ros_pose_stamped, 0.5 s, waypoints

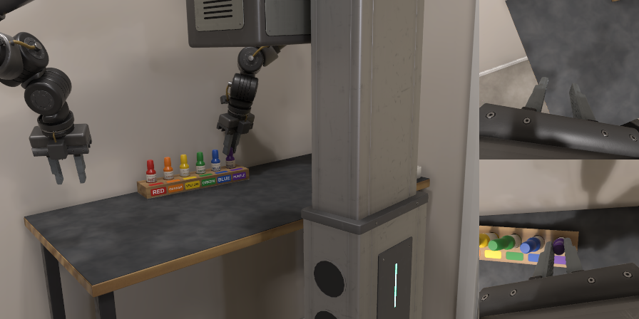R 572 -292 92, 35 2 -94, 6 -100 0, 18. L 447 275 148, 29 -24 -93, -63 -78 0, 38. Base. Camera -593 719 425, 72 -65 -23, -68 -74 -4
right_pose: {position: {x: 0.5718, y: -0.2917, z: 0.0923}, orientation: {x: -0.983, y: -0.027, z: -0.179, w: 0.003}}
right_gripper: {position: 0.0180}
left_pose: {position: {x: 0.4472, y: 0.2749, z: 0.1484}, orientation: {x: 0.925, y: -0.329, z: 0.180, w: 0.064}}
left_gripper: {position: 0.0378}
base: {forward: 0.0000, left: 0.0000, turn_left: 0.000}

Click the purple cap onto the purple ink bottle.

right_pose: {position: {x: 0.5702, y: -0.2926, z: 0.0943}, orientation: {x: -0.985, y: -0.028, z: -0.173, w: 0.003}}
right_gripper: {position: 0.0004}
left_pose: {position: {x: 0.4499, y: 0.2738, z: 0.1477}, orientation: {x: 0.925, y: -0.329, z: 0.178, w: 0.064}}
